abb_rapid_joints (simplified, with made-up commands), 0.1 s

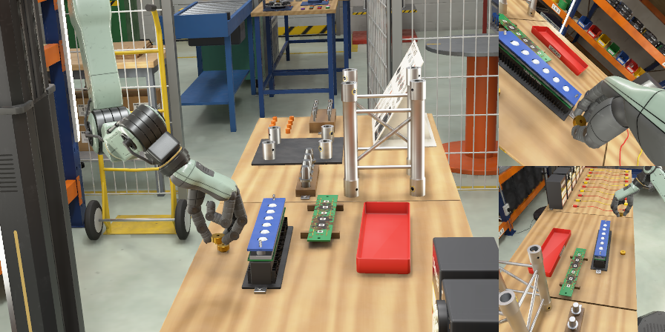R joints 65 15 96 34 -94 -62, 401 -399 124, 0 0 -100, 100 8 0, 17, tips 20 37 148, 31 73 150, 7 74 149, -14 51 68. Torso joints 741. Camera 616 -1909 736, -9 95 -30, 100 8 -6
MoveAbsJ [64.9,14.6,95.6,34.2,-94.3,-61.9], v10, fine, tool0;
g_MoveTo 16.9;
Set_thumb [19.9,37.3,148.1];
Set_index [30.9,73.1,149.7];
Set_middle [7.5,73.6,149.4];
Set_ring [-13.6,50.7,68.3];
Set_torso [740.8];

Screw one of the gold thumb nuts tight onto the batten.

MoveAbsJ [59.7,18.4,90.8,35.4,-95.8,-65.8], v300, fine, tool0;
g_MoveTo 1.9;
Set_thumb [20.8,55.1,142.4];
Set_index [29.2,63.5,146.7];
Set_middle [7.3,64.7,145.5];
Set_ring [-13.6,52.1,67.9];
